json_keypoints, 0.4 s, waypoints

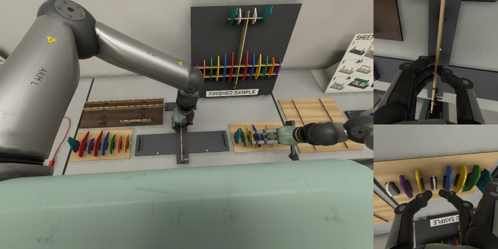R 341 -414 55, 34 14 -93, -5 99 14, 12, tips 0 -16 145, 23 101 130, 0 14 146, -23 102 130. L 424 4 55, 0 14 -99, -1 -99 -14, 0, tips 0 9 144, 23 -7 146, 0 -7 146, -23 -7 146. Base. Camera 116 -7 682, 45 -2 -89, -6 -100 0
{"right": {"points": [300.9, -431.0, 166.8, 342.0, -429.6, 53.0, 340.5, -397.9, 57.3], "thumb": [0.0, -16.1, 144.6], "index": [23.0, 101.4, 130.3], "middle": [0.0, 13.6, 146.3], "ring": [-23.0, 102.0, 129.8]}, "left": {"points": [424.5, -12.3, 173.5, 424.0, -5.9, 53.2, 424.2, 13.9, 56.0], "thumb": [0.0, 9.0, 143.8], "index": [23.0, -6.8, 146.3], "middle": [0.0, -6.9, 146.2], "ring": [-23.0, -7.1, 146.2]}, "base": [0.0, 0.0, 0.000]}

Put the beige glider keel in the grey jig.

{"right": {"points": [301.0, -431.0, 166.8, 342.1, -429.8, 52.9, 340.6, -397.8, 57.3], "thumb": [0.0, -16.6, 144.9], "index": [23.0, 102.9, 128.8], "middle": [0.0, 13.9, 146.4], "ring": [-23.0, 102.9, 128.9]}, "left": {"points": [425.5, -14.2, 170.9, 426.0, -7.7, 50.7, 426.2, 12.2, 53.4], "thumb": [0.0, -9.7, 133.8], "index": [23.0, 4.2, 141.3], "middle": [0.0, 4.1, 141.3], "ring": [-23.0, 4.1, 141.4]}}
